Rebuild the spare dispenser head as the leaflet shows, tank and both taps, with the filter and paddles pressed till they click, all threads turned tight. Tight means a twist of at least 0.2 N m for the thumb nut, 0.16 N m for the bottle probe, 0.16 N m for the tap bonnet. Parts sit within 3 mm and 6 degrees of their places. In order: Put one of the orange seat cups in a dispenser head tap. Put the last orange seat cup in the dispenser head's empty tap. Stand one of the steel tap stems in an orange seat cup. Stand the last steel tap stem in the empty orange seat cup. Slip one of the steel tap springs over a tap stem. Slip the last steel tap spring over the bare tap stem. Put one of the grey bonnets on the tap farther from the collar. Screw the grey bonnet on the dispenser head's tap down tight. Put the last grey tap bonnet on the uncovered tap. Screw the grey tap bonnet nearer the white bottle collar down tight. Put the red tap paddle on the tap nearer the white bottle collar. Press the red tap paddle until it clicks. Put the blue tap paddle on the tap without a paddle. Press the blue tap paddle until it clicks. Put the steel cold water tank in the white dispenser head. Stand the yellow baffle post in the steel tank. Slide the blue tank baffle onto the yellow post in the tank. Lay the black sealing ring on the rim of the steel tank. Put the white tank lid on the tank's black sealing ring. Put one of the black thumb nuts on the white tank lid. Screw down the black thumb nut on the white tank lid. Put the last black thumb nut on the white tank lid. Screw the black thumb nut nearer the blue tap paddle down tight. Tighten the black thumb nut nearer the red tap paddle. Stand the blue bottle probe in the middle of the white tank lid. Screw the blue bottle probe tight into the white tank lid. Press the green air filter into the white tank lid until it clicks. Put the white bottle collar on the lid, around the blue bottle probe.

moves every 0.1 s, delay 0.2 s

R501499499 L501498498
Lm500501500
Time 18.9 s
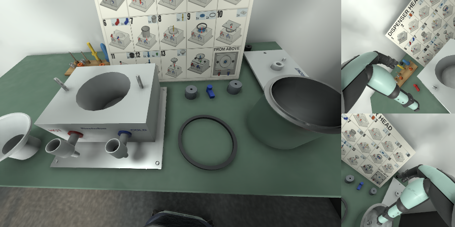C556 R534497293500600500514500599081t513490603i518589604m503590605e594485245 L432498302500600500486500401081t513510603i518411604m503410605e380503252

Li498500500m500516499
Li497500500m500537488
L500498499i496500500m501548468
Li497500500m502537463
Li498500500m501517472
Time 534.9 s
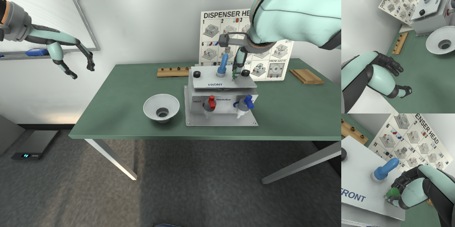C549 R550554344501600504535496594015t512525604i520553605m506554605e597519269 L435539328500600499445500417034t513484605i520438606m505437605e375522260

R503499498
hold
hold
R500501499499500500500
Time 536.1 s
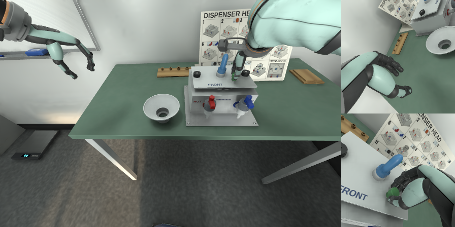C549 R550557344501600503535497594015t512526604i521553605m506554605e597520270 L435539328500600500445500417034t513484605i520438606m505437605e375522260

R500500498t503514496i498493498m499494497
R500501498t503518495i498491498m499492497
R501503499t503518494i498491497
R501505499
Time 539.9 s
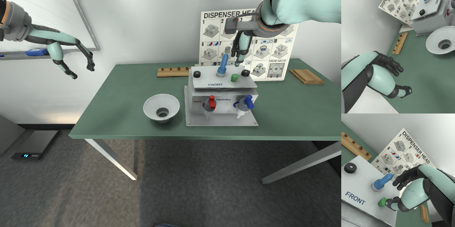C549 R542540339503598522513478597030t513518604i520560605m505561605e600515266 L435539328500600499445500417034t513484605i520438606m505437605e375522260

R470505478511485500500
R469510477512485501500
R469514477512485502500
R469518477511485503500
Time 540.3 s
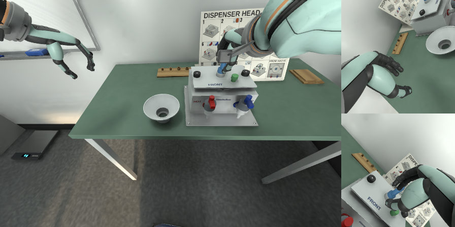C549 R528542330497592539490461591030t513518604i520560605m505561605e602519265 L435539328500600499445500417034t513484605i520438606m505437605e375522260

R469522477511485503500
R470524477511485504500
R472526479511485505500e499532508
R475528481511485505500
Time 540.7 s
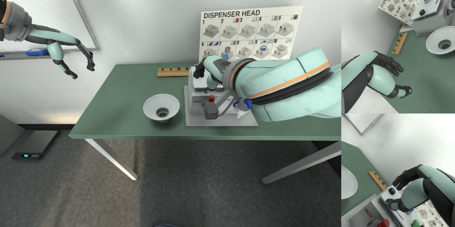C549 R514551321483583553473445579030t513518604i520560605m505561605e602529269 L435539329500600499445500417034t513484605i520438606m505437605e375522260

R478528483511485505500
R482528486510485506500
R486528489509486507500
R492525492508488506500e507533491
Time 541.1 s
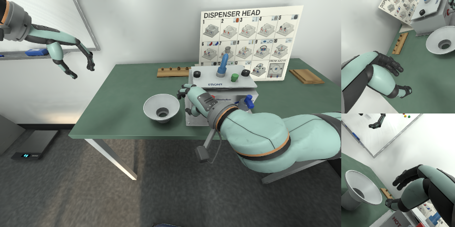C549 R503564314464572559462431561030t513518604i520560605m505561605e603546270 L435539328500600499445500417034t513484605i520438606m505437605e375522260

R496520495506492504500
R499512498503496502500
R500503499
hold
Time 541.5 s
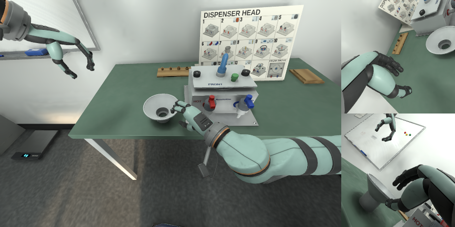C549 R500572311452564560459424550030t513518604i520560605m505561605e605557267 L435538328500600499445500417034t513484605i520438606m505437605e375522260

hold
R494507507
R488514515500499500500
R488515515
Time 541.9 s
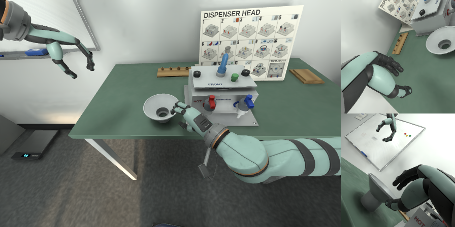C549 R499574313452564559459423550030t513518604i520560605m505561605e604559268 L435538328500600500445500417034t513484605i520438606m505437605e375522260

R491512511
R495506506
hold
hold
